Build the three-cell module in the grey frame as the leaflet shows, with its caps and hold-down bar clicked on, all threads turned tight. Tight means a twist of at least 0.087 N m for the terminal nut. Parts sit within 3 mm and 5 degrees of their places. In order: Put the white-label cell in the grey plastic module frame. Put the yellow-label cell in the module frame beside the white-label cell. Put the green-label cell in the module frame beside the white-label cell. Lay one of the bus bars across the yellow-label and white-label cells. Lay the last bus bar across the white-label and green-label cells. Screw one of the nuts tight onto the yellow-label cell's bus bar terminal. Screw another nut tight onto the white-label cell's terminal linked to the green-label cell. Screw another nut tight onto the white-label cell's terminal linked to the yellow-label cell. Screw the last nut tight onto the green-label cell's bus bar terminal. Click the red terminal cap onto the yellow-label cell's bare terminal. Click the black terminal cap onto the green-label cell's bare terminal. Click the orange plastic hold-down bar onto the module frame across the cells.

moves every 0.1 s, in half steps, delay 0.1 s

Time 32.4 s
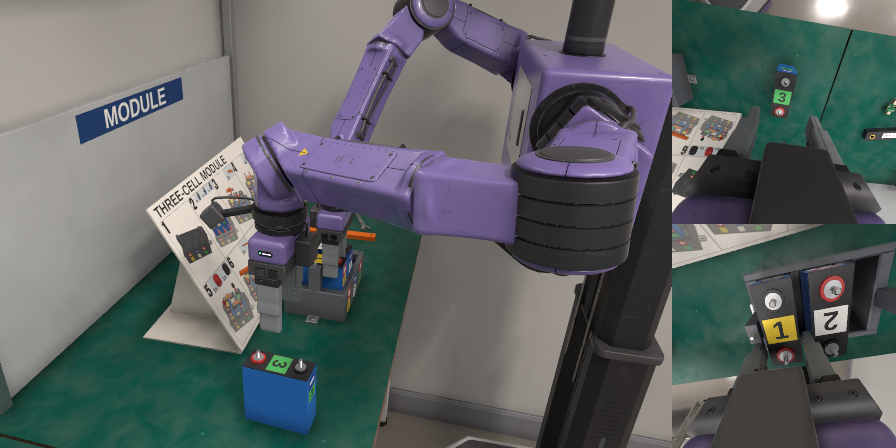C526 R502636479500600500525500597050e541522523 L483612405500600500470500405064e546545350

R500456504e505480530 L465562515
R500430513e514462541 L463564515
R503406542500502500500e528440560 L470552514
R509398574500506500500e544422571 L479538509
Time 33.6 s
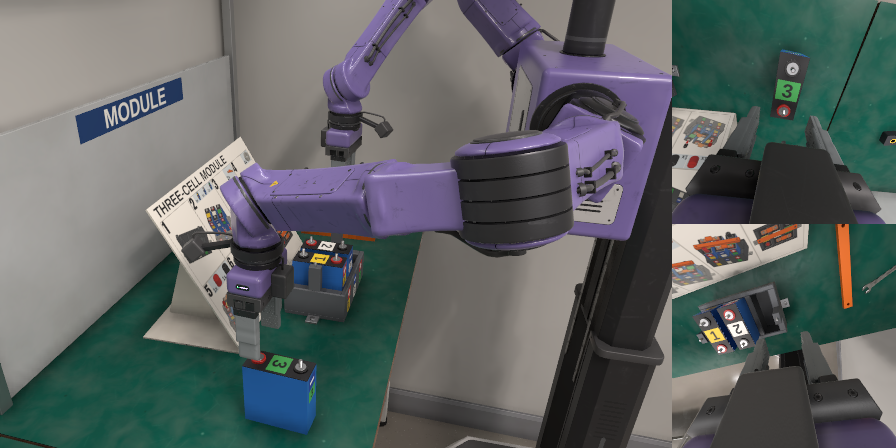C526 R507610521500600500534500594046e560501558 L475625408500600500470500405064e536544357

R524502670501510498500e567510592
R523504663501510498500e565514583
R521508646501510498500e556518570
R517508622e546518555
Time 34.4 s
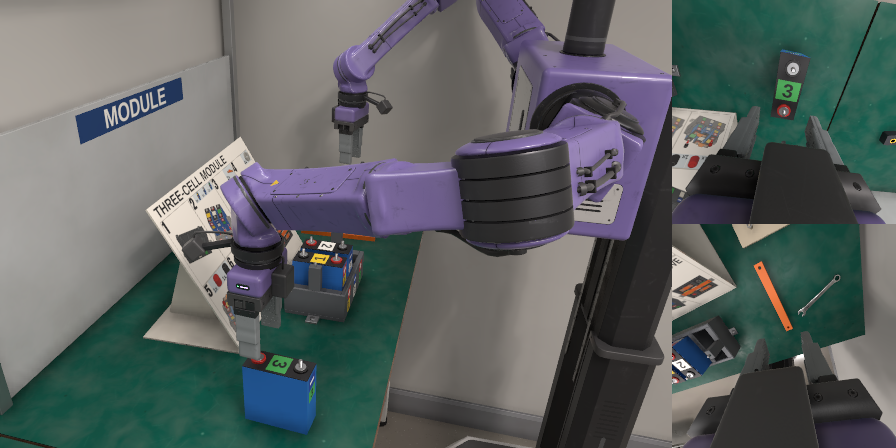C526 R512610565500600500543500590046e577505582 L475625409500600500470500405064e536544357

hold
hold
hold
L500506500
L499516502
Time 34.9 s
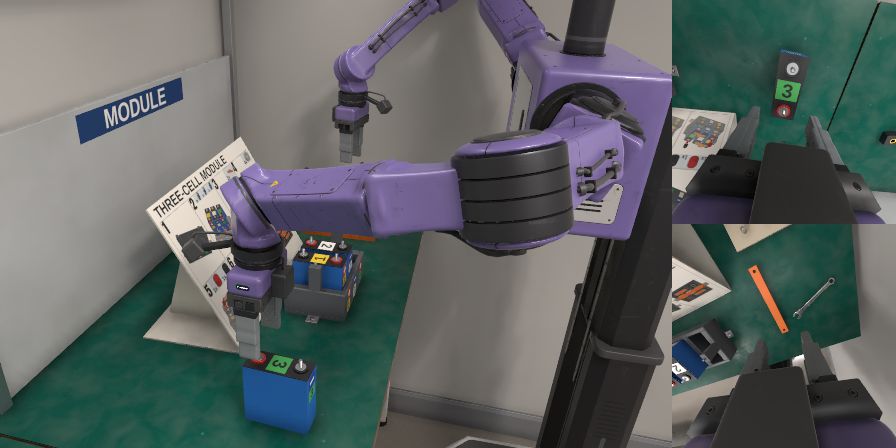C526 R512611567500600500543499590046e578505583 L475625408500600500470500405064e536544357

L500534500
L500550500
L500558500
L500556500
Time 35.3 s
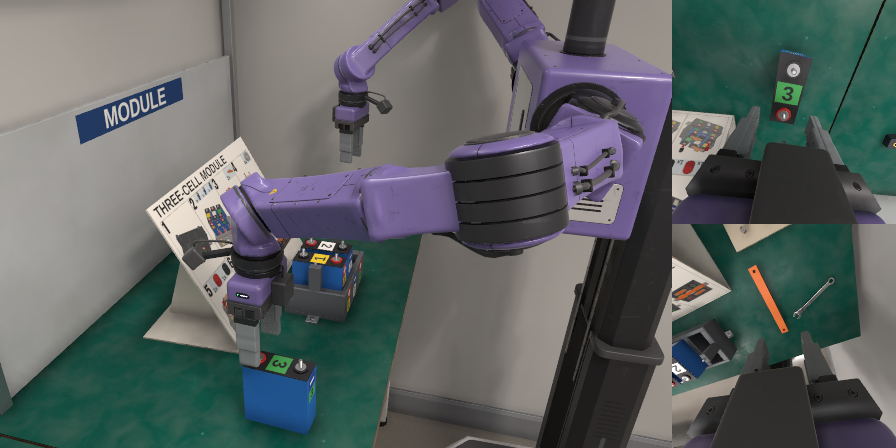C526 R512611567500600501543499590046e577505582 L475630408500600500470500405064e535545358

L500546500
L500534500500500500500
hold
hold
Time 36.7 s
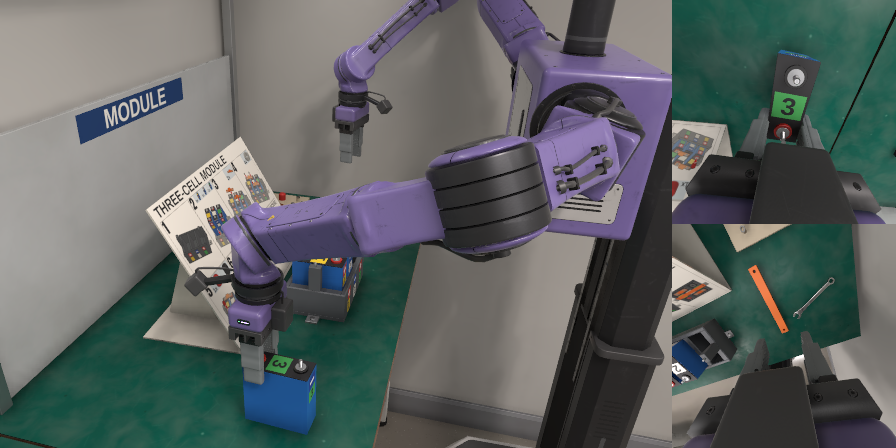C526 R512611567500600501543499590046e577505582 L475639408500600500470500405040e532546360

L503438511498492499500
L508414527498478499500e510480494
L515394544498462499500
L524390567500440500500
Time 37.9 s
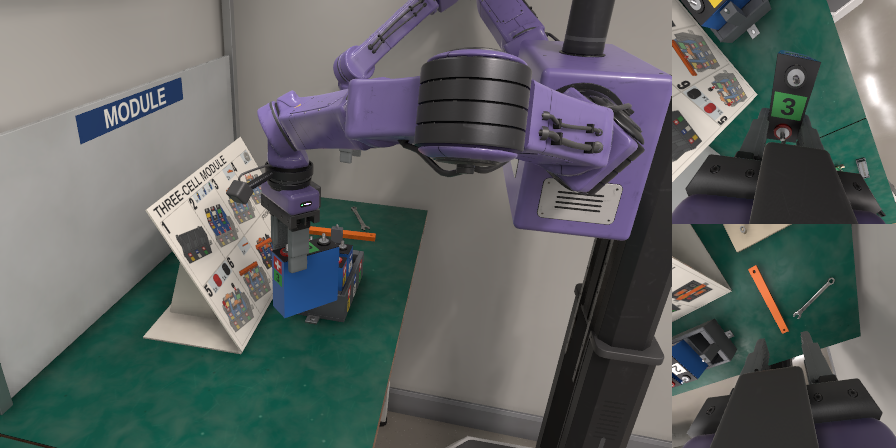C526 R512611567501600501543499590046e577505582 L484608437499600500559500419040e528529369

L538470596501408498500
L537474598500408500500e482442586
L537476598500408500500
L537480598501408498500
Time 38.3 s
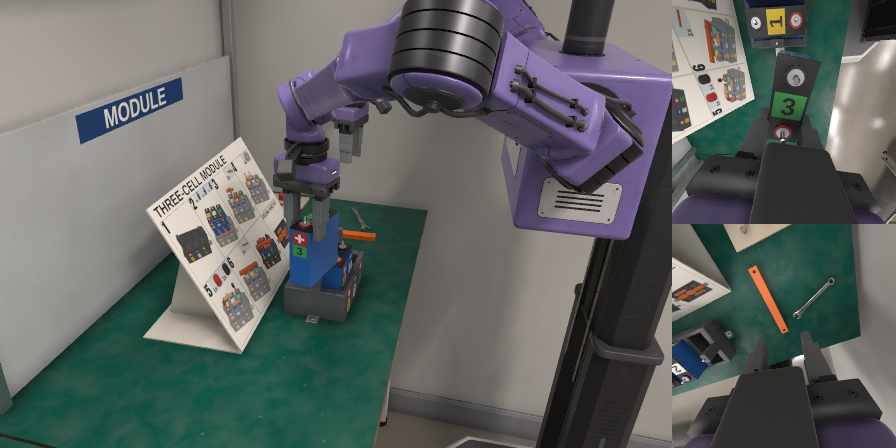C526 R512611567501600501543499590046e577505582 L490604453500600499591500459040e524519382

L537482598503408499500
L537484598503406499500e502452600
L537486598502406501500e507458603
L537490598502408501500
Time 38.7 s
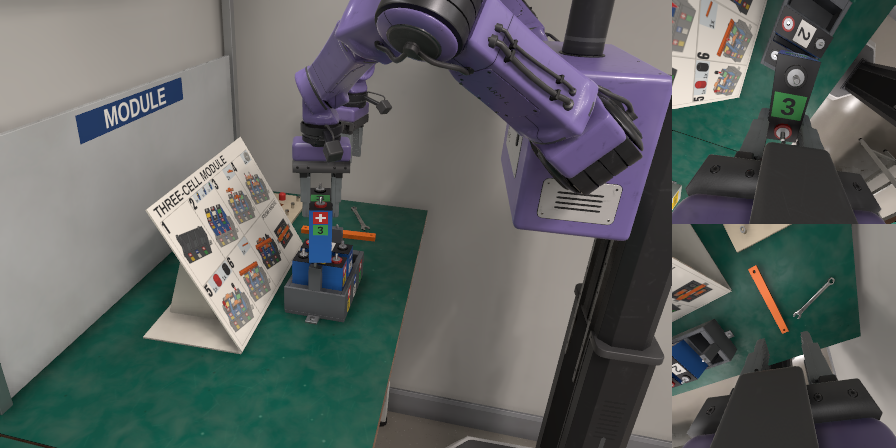C526 R512611567501600501543499590046e578505582 L496602469500600499600500510040e523510398

L535492597502408501500
L535494597502408501500
L535494597502408501500
L533498596504410502500e532482603
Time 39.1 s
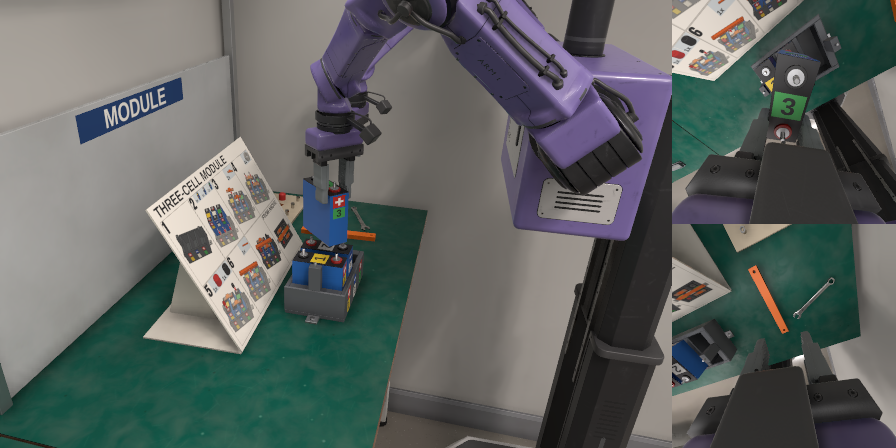C526 R512611567501600501543499590046e578505582 L502601484501600499581500558040e525504416

L531500591504416502500e531490595
L529504578504426502500e529496583
L525504565502440501500e527500568
L516506547502456501500
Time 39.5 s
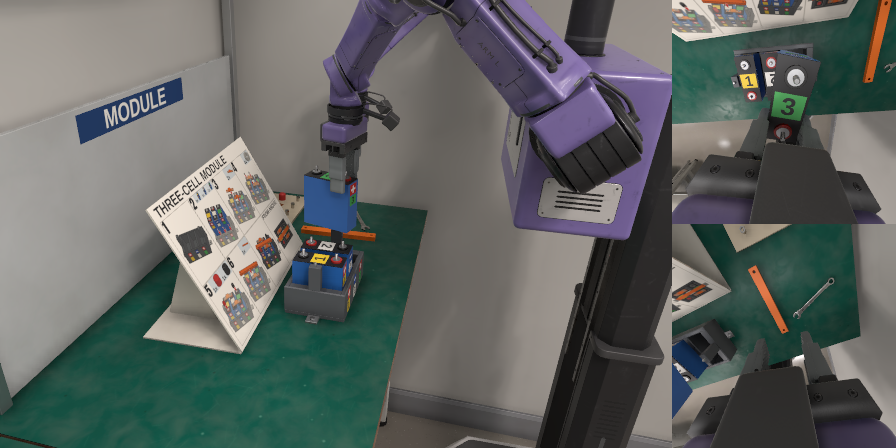C526 R512611567500600501543499590046e577505582 L507602499501600499546500589040e530502433

L511504531501470503500
L506502514
L503498506
hold
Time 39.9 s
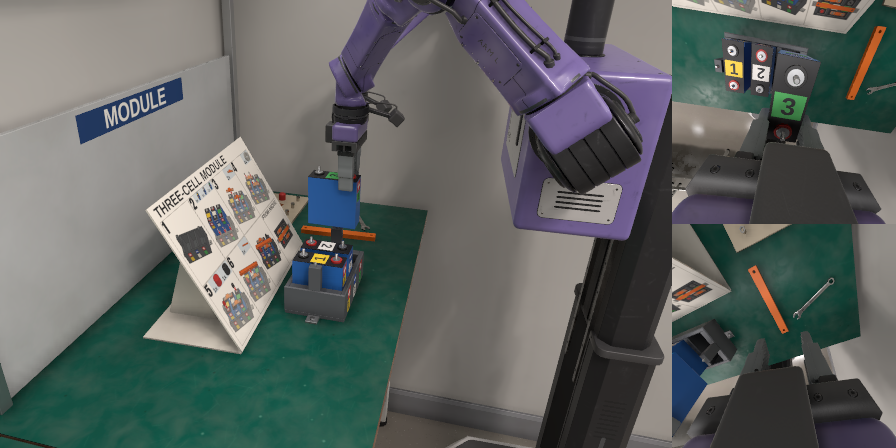C526 R512611567501600500543499590046e578505582 L509604505501600499526500597040e533502440

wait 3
L500494500501500503500
L501494498
hold
hold
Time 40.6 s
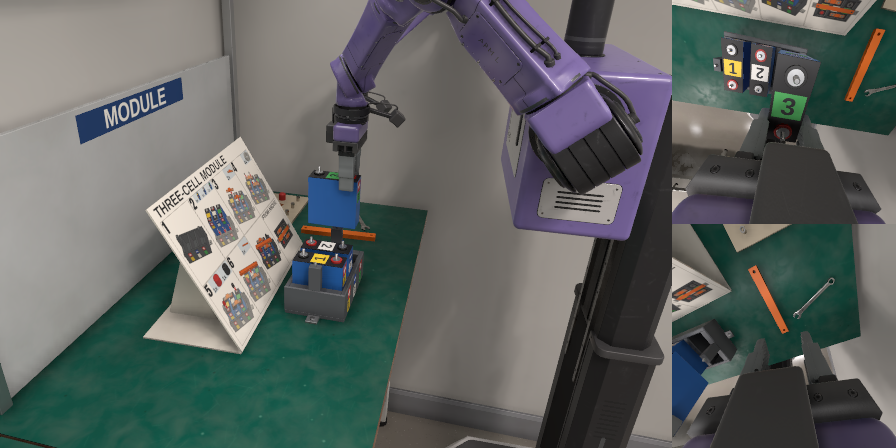C526 R512611567501600500543499590046e578505582 L509604506500600500525500597040e533502440

hold
L501502498
L503514499
L503534499
L500554500
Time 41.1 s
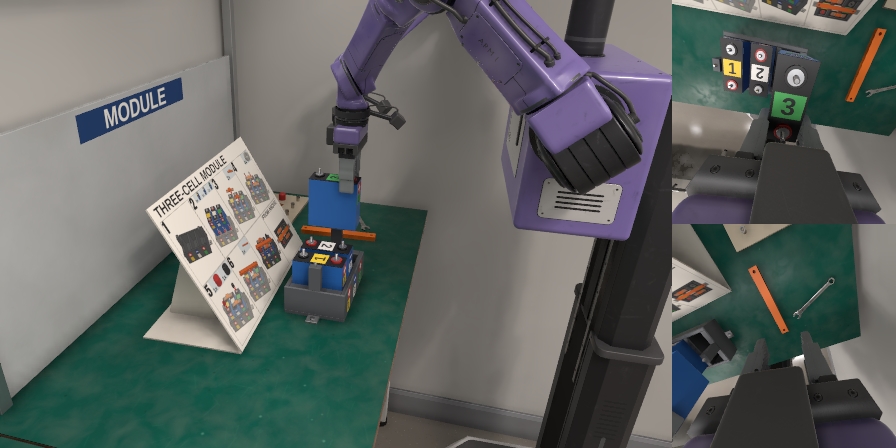C526 R512611567500600500543499590046e578505582 L509606506500600500525500597040e533502440

L500568500
L500574500
L501568498
L503558499e484532521
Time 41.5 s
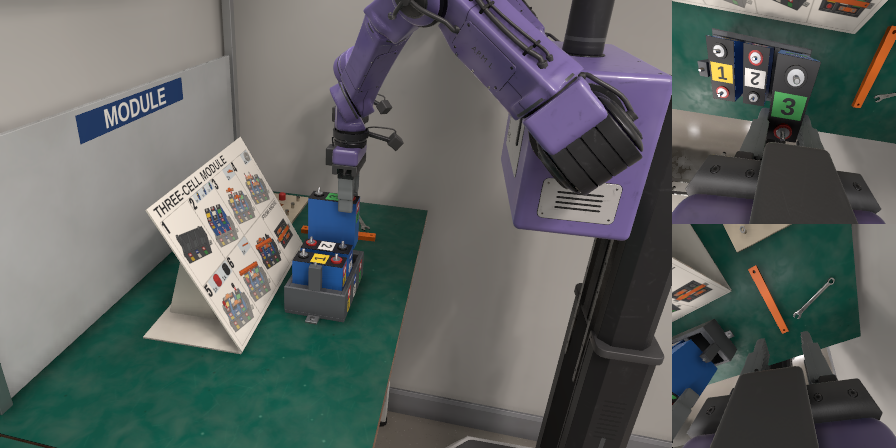C526 R512611567500600500543499590046e578505582 L509617506500600500525500597040e531507445

L503544499e485528515
L503538499e488524514
L501540498
L501548498e485534515
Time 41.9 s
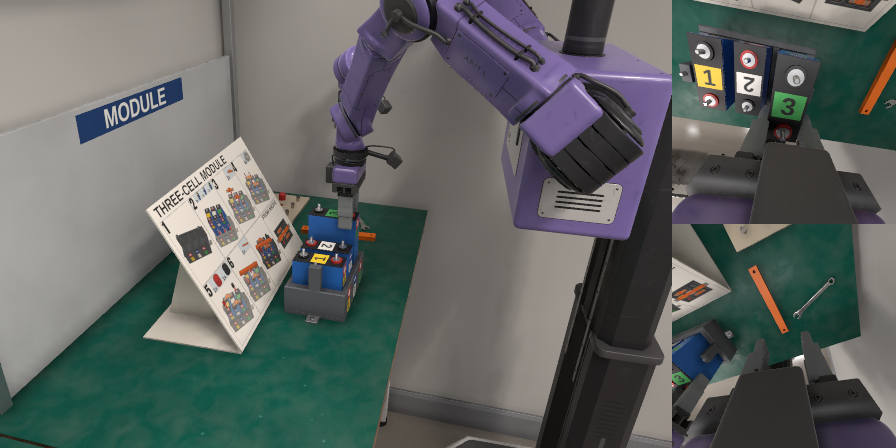C526 R512611567500600500543499590046e577505582 L509626506500600500525500597040e528512448

L501550498e479540509
L502544501e480538508
L502532501
L500522500
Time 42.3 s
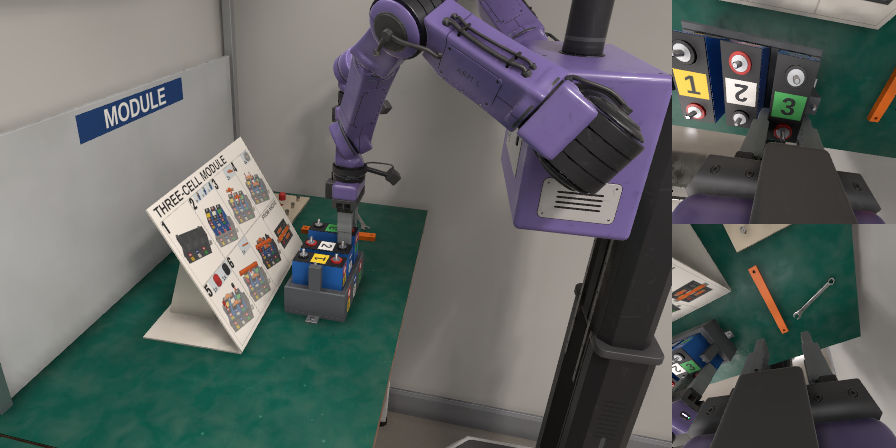C526 R512611567500600500543499590046e578505582 L509634506500600499525500597040e525518449

hold
L501502498
hold
hold
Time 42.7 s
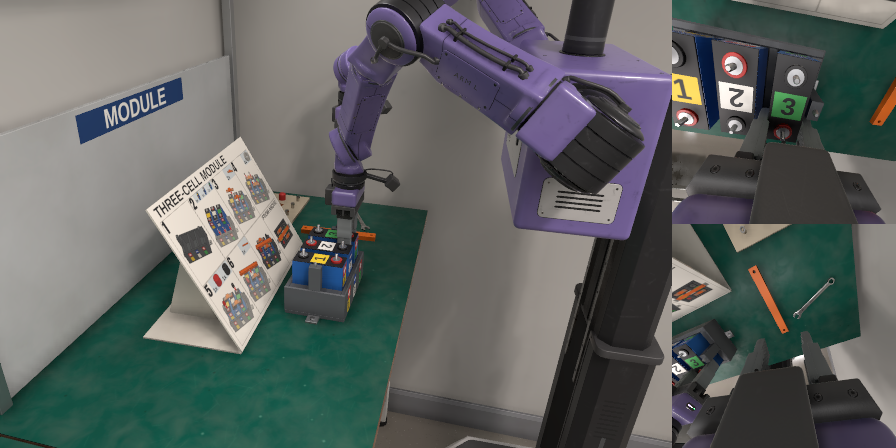C526 R512611567500600500543499590046e577505582 L509637506500600500525500597040e524521450

L501500498500498500510
L500500500500498500506
hold
hold
L501496498
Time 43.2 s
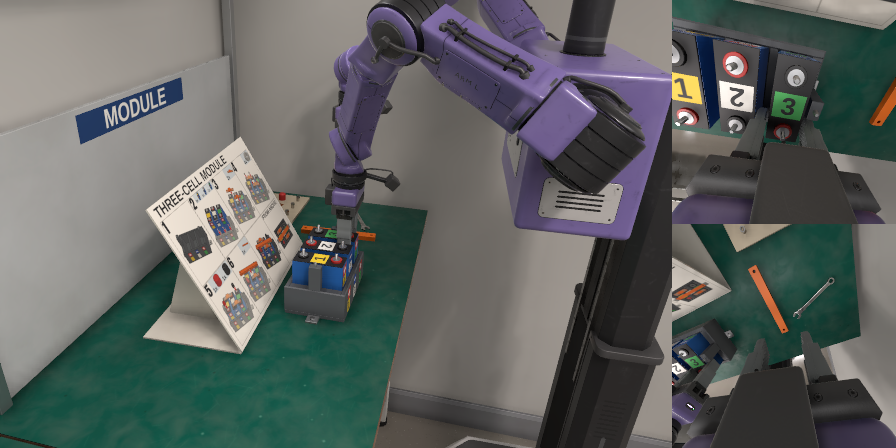C526 R512611567500600500543499590046e577505582 L509637506500600500524500597046e524521450

L501486498
L501466498
L500442496e503466472
L494420481
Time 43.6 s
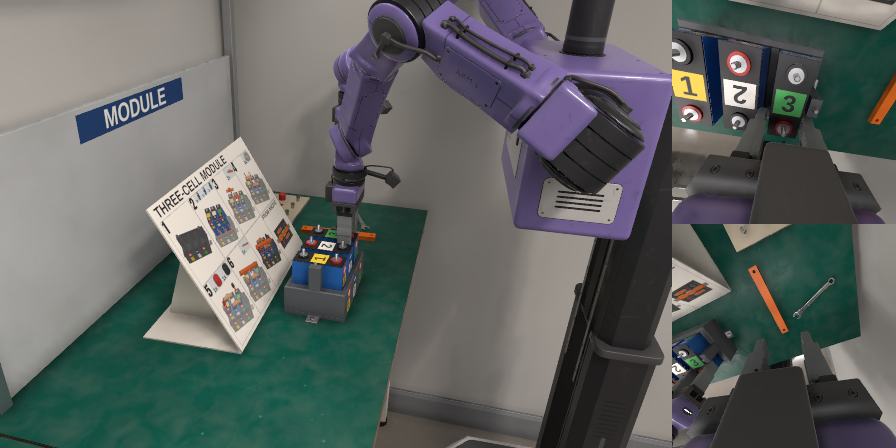C526 R512611567500600500543499590046e577505582 L509634505500600500524500597046e525519449

L484404453
L473404418
L462414387e503436382
L453432365e501450369
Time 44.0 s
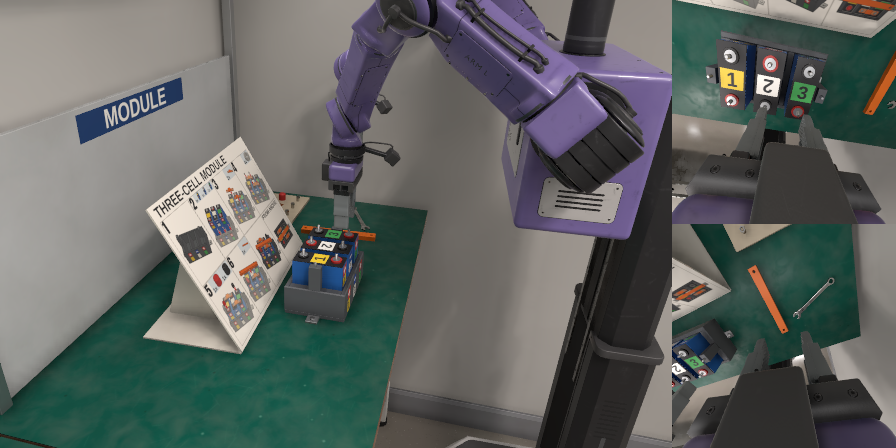C526 R512611567500600500543499590046e577505582 L506619497500600500524500597046e526510440

L451450352
L449464347
L448476344
L446484343e511496370
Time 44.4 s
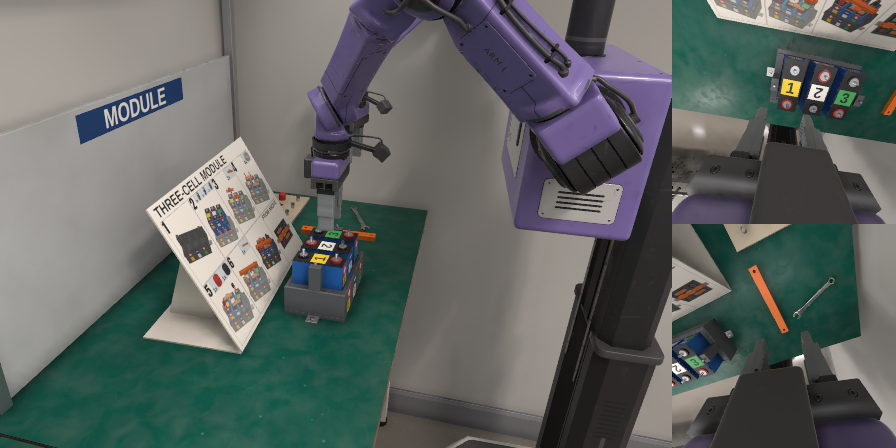C526 R512611567500600500543499590046e578505583 L498611474500600501524500597046e527502419

L446490343e515506372
L446494341e518514374
L447498339e525520382
L447502342e528524390
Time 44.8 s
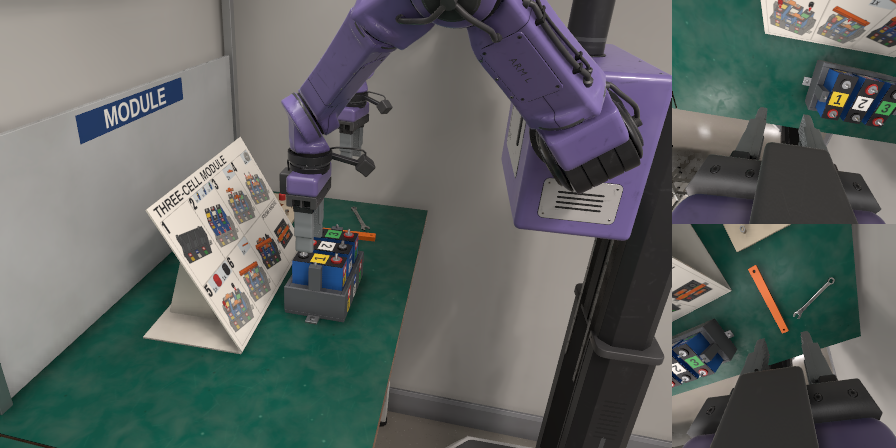C526 R512611567500600500543499590046e578505583 L490609449500600501524499597046e529502398

L449506347e527530401
L453508361
L459510379
L469508405
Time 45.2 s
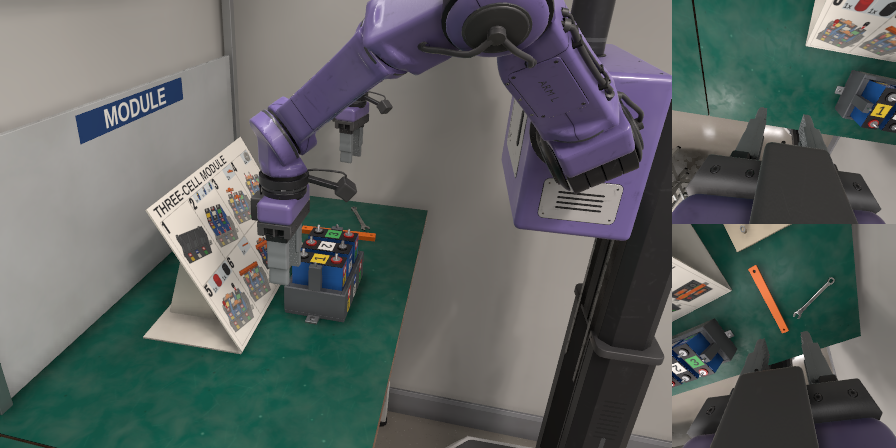C526 R512611567500600500543499590046e578505583 L482609426500600501524499597046e534507381

L477506432
L486504457
hold
hold
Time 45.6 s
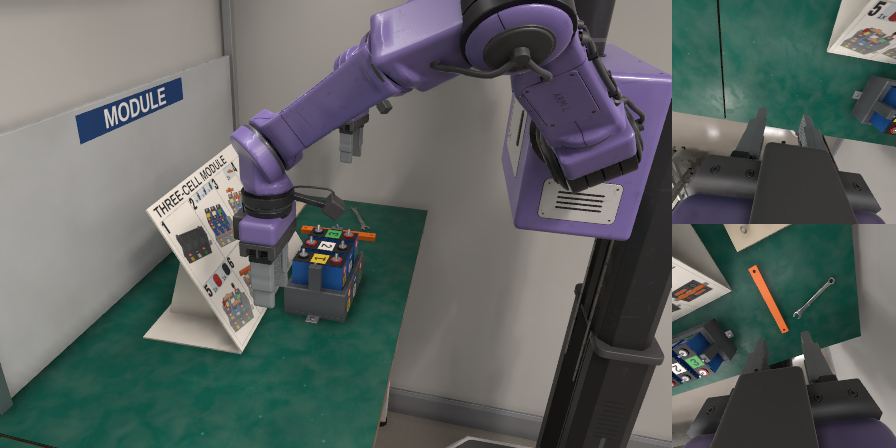C526 R512611567500600500543499590046e578505583 L478610415500600500525500597046e536509375

hold
hold
B501500500
B509500503
B524500508
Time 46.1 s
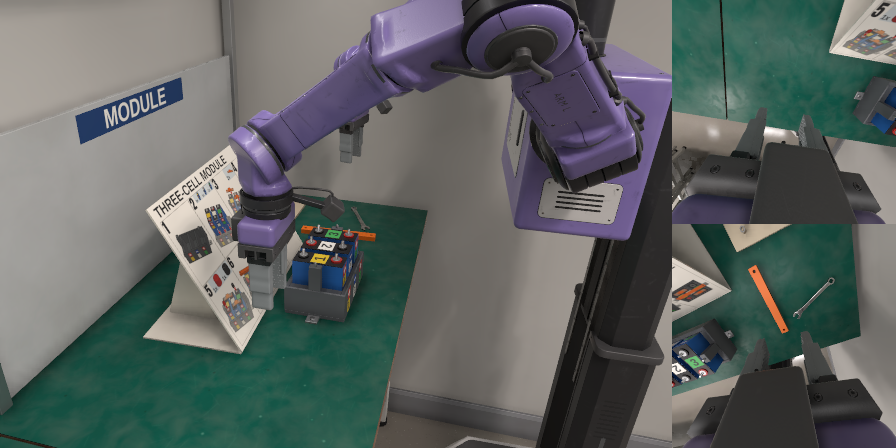C526 R512611567500600501543499590046e577505583 L478610414500600500524500597046e536510374

B540501515
B549501520
B550501520
B543501516
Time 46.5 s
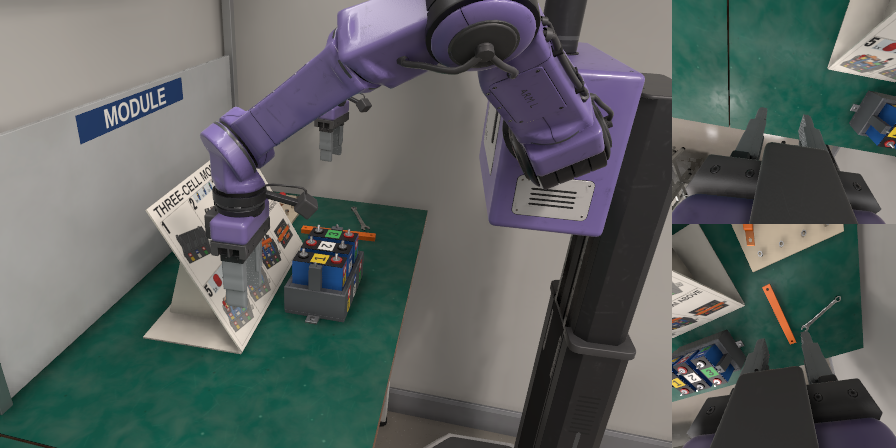C526 R496610567500600500541500591046e560505585 L466610414500600500522500598046e525509376

B530501513
B514501506
hold
hold
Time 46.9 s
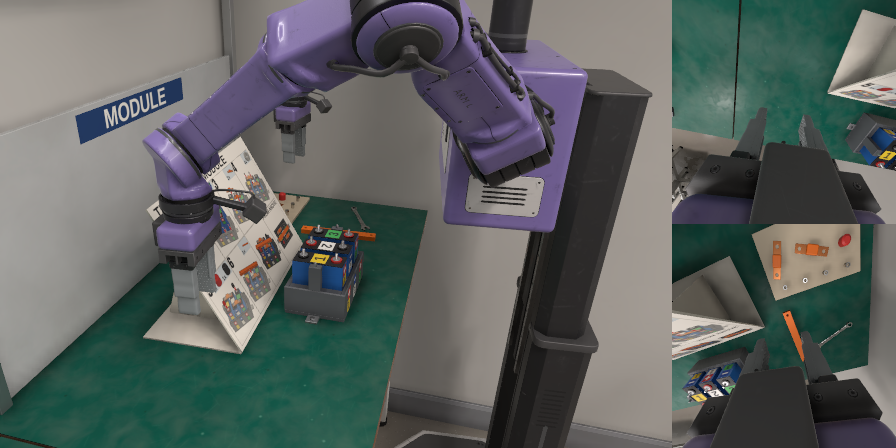C526 R478611566501600500538499593046e543505586 L453611411501600500518500598046e515510375

hold
hold
hold
hold
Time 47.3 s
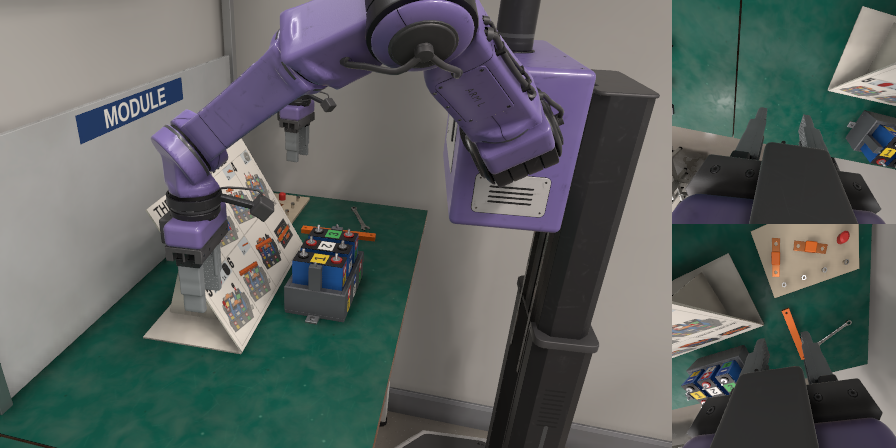C526 R480611566500600501538499593046e543505586 L455610412500600500518500598046e515509375

hold
hold
hold
hold
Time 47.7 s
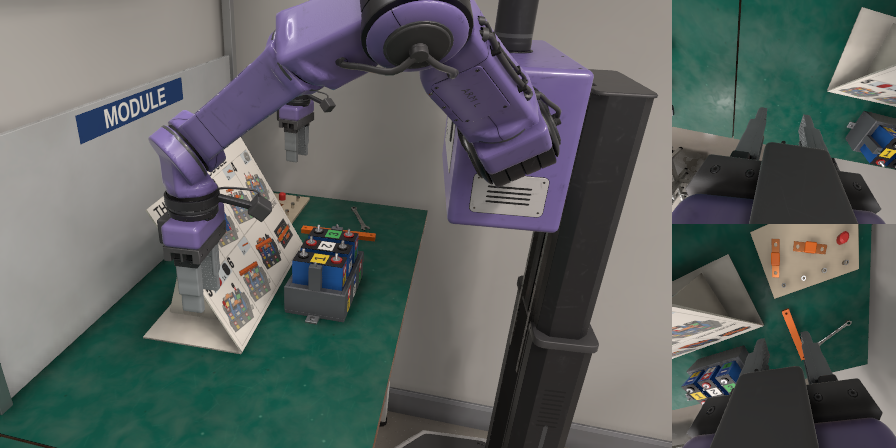C526 R480610566500600501538499593046e544505586 L455610412500600500519500598046e515509376

hold
hold
hold
R496508503500502500492 B500500500
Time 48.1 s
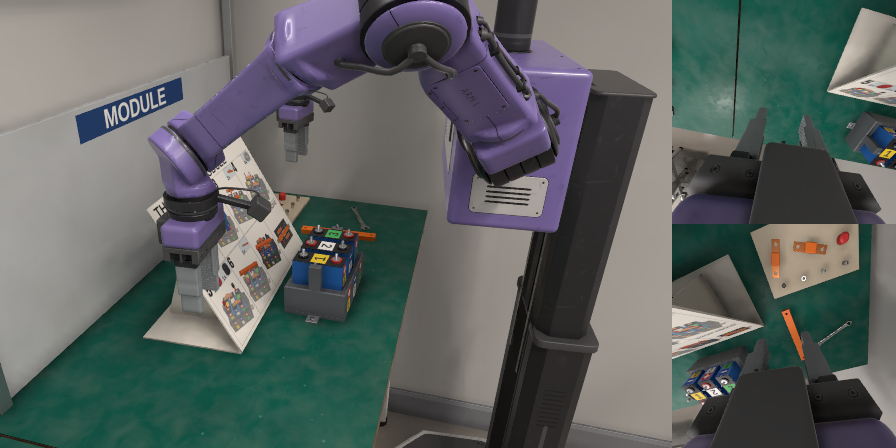C526 R479611566500600501538499593046e544505586 L454610412500600500519500598046e515509376

R488520505499504502500
R474540511499506502500
R459560519499510502500
R440584528500514500500
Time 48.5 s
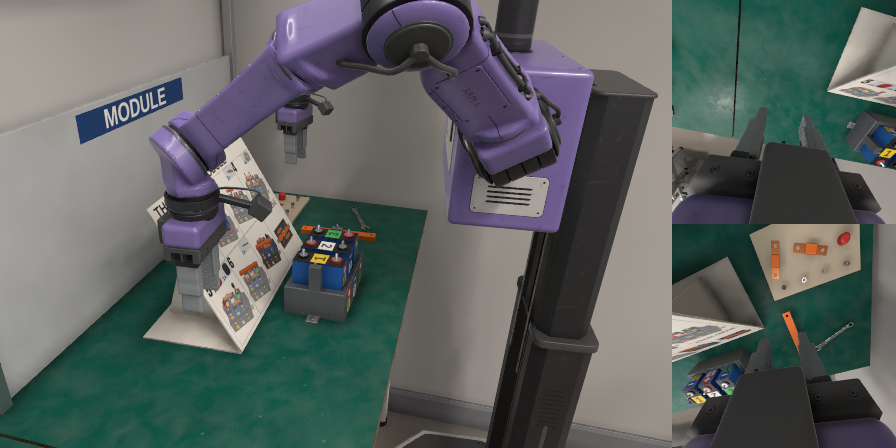C526 R478613567500600500540500592038e542507586 L455610412500600500519500598046e515509376

R427606532500516500500e416580492
R419620534500518500500e413600490
R418624536499520502500
R426612534499518502500
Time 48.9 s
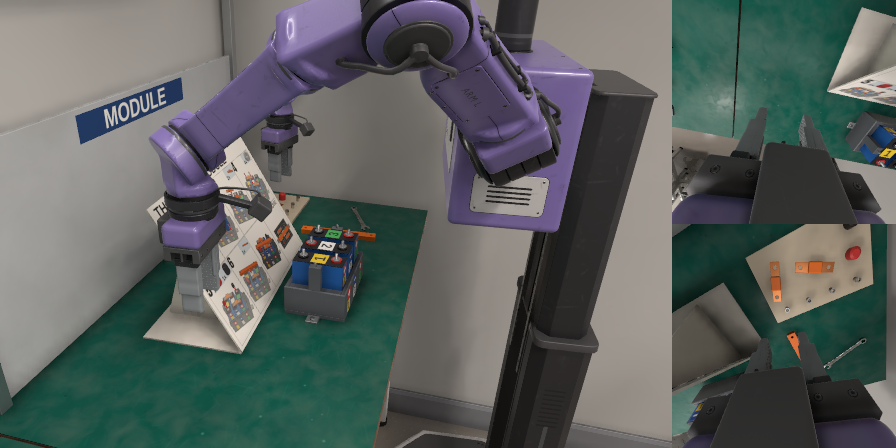C526 R468628571501600500547500588038e529518584 L455610412500600500519500598046e515509376

R438594528501516503500
R455570522501510503500
R470546514501508503500
R483526507
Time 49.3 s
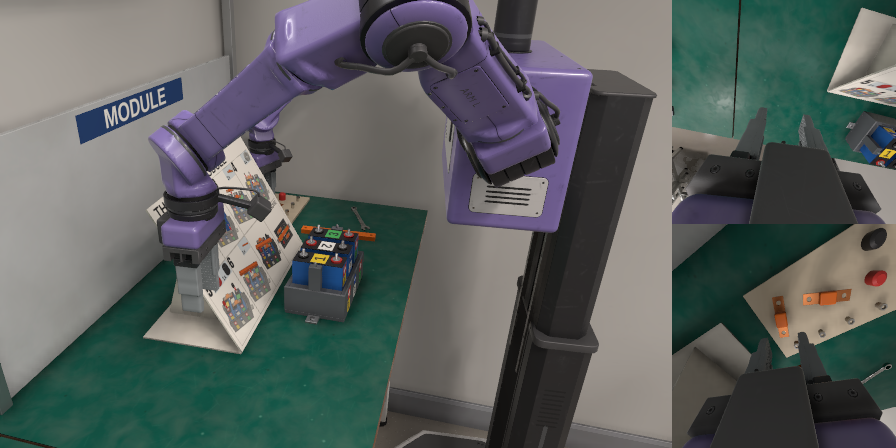C526 R457645576501600500555500584038e519534581 L454610412500600500519500598046e515510376

hold
hold
hold
hold
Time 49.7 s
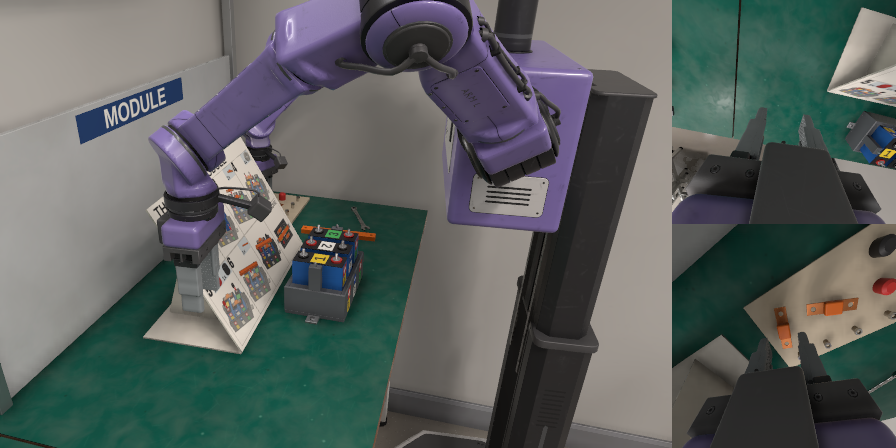C526 R455648577500600500557500582038e517537580 L454610412500600500519500598046e515510376

R499504502
R499512502
R499524502
R499536502
R499542502
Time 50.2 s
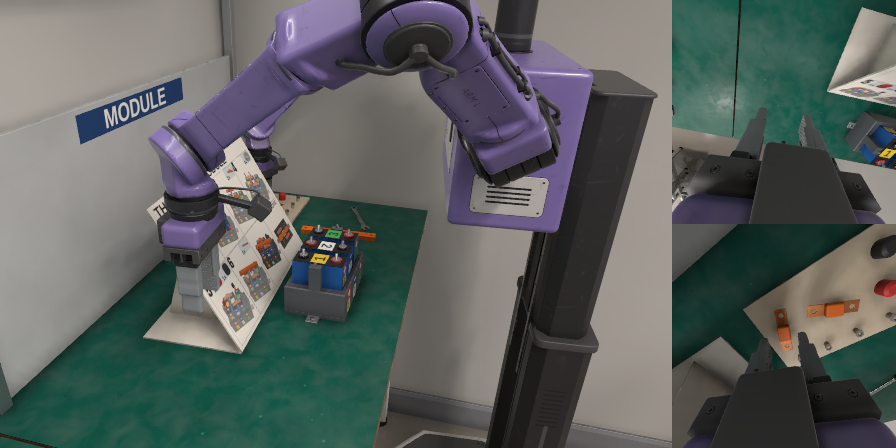C526 R455650577500600500557500582038e517538580 L454610412500600500519500598046e515510376

R500540500
R500534500
R500524500
R500514500
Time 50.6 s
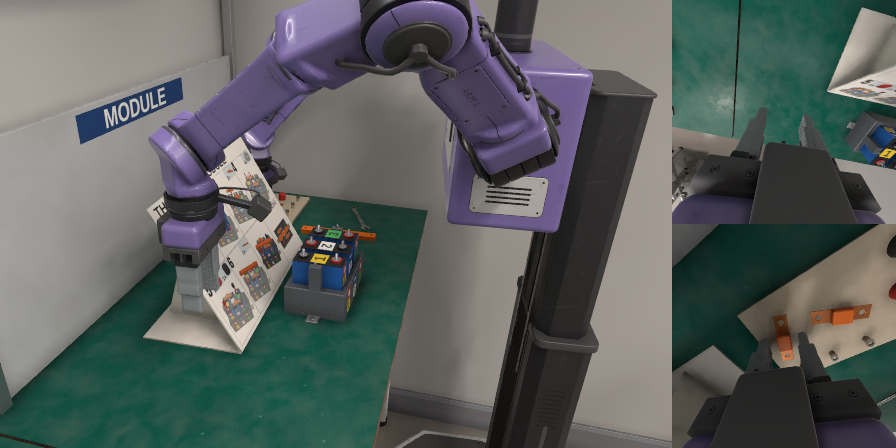C526 R454656577500600500557500582038e515543579 L454610412500600500519500598046e515510376

hold
hold
hold
R500500500500500500477
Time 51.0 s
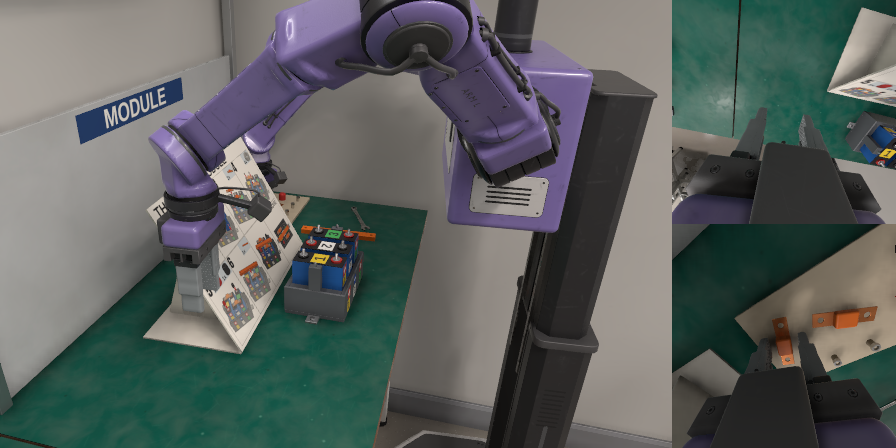C526 R454658577500600500557500582038e515545579 L454610412500600500519500598046e515510376

hold
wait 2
R500498500500500500495
R503492499
R505482498500494500500
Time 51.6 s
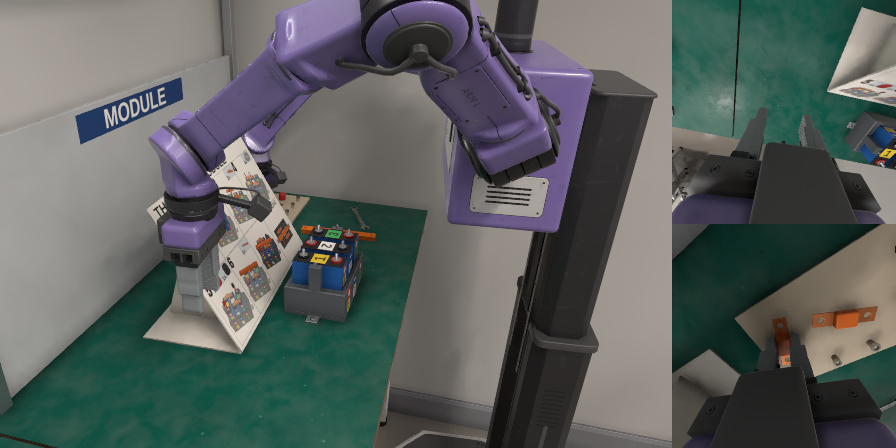C526 R454658577500600500557500583019e515545579 L454610412500600500519500598046e515510376

R519468494500480500500e514470516
R532456490500464500500e526454525
R550438481500442500500e541436535
R564424473500426500500e552426539
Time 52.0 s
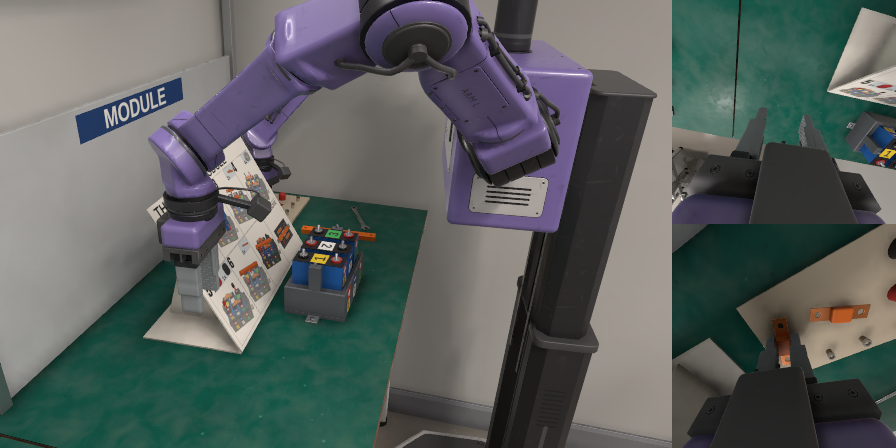C526 R457654577500600500549500587019e517540581 L454610412500600500519500598046e515510376

R575414460501410498500e563420540
R581408448501402498500e568424538
R583408433501398498500
R582410421499396497500
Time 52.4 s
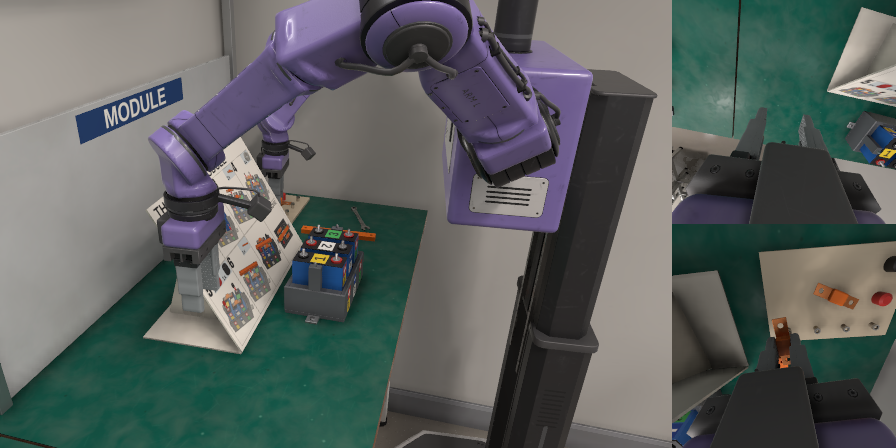C526 R468641571499600500506500600019e526528587 L454610412500600500519500598046e515510376

R578416403499396497500
R574424388501396498500e538458504
R568434371501400498500
R559448357501406498500
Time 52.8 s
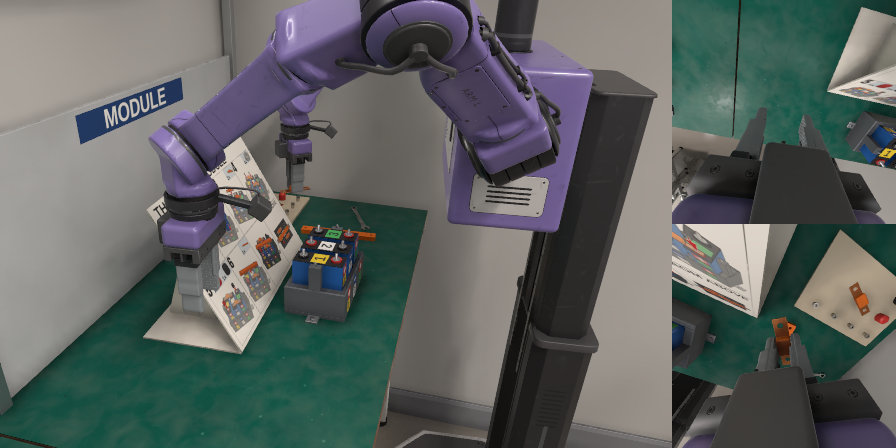C526 R480627557499600500451500587019e535518590 L455610412500600500519500598046e515510376

R547462346501416498500e465476450
R537476339499426497500e445484433
R526490333498438499500e429494416
R516502330498448499500e421502400
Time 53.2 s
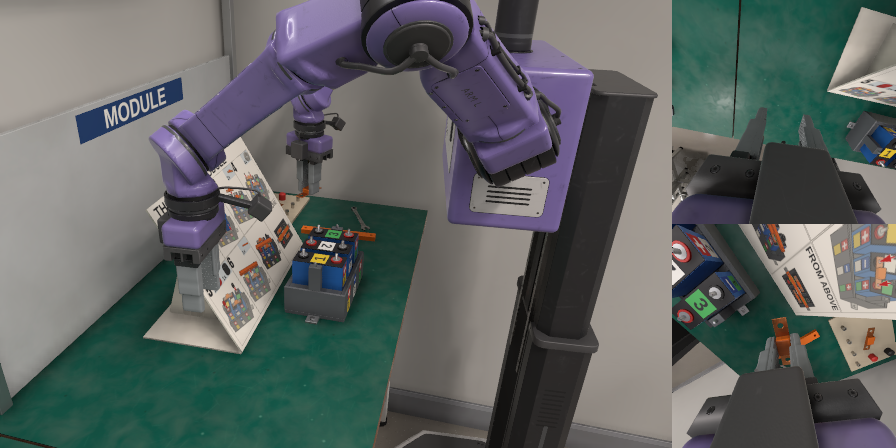C526 R488620534500600501416499554019e532513583 L455610412500600500519500598046e515509376

R507514332498460499500e419512388
R501522338498468499500e423522383
R495526358498478499500e437528392
R493526379497486501500e451530409
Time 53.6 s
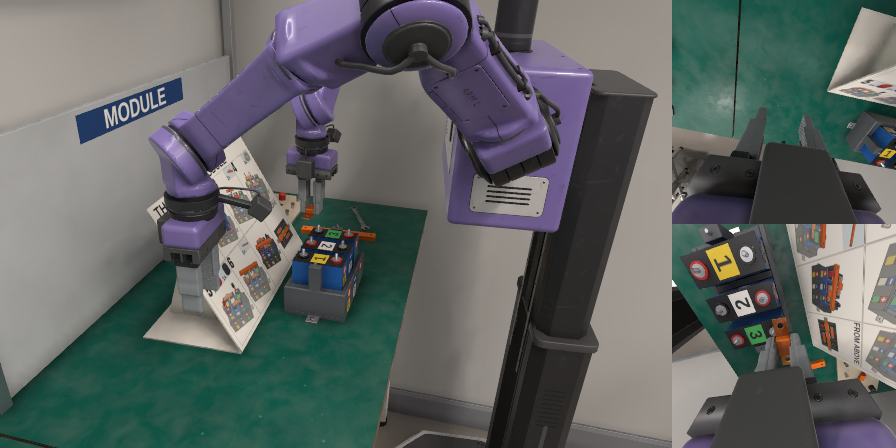C526 R490621508500600501405500531019e519514566 L454610412500600500519500598046e515509376

R494522413e465526432
R495514441497496501500e478518452
R497508467
hold
